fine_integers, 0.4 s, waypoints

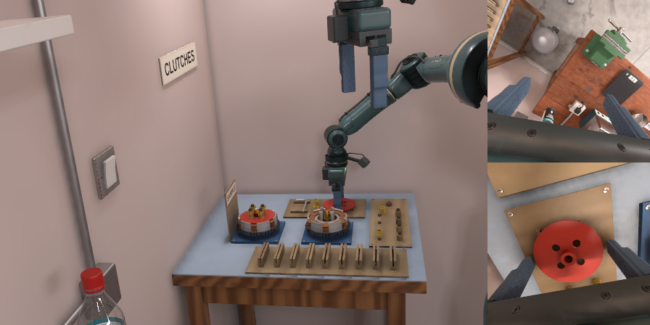R 302 -581 20, -1 1 -100, 38 92 0, 110. L 516 213 537, 0 0 -100, 0 100 0, 110. Base. Camera 823 1022 724, -14 -94 -31, -98 18 -9
30231,-58083,2002,-6149,-30729,-70,11000,51641,21262,53746,-8,31399,2,11000,0,0,0

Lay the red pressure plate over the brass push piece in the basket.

30194,-58062,1966,-6101,-30729,-10,7000,51641,21264,53741,-9,31397,0,11000,-30,17,-1
